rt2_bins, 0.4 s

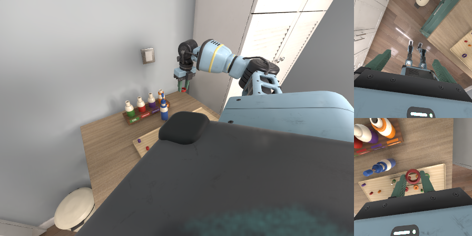R 380 -646 1075, 12 -6 -99, -41 -91 0, 37. L 340 132 1274, 0 0 -100, 0 -100 0, 110. Base. Head -60 42. Camera 90 -73 1421, 37 -64 -67, -87 -50 0

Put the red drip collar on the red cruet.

0 192 167 143 127 128 128 255 128 128 128 128 128 128 0 128 128 128 128 128
